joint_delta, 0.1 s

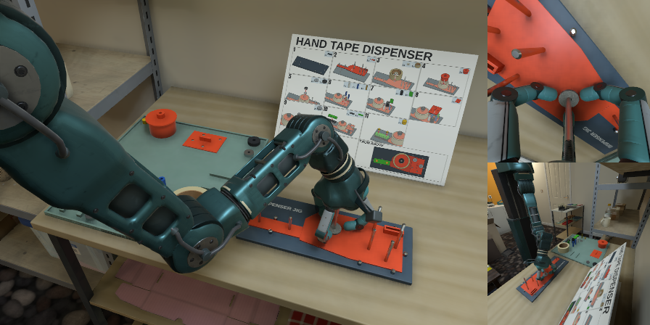R joints 30 20 90 -28 -81 -138, 446 -275 14, -2 0 -100, -25 97 0, 40, tips 0 -29 136, 25 14 136, -24 14 136. Torso joints 660. Base. Camera -103 -281 614, 73 27 -63, 33 -94 -1

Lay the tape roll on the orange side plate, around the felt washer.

R500502506501493496501t500499500i501501500m499501500 B500500500
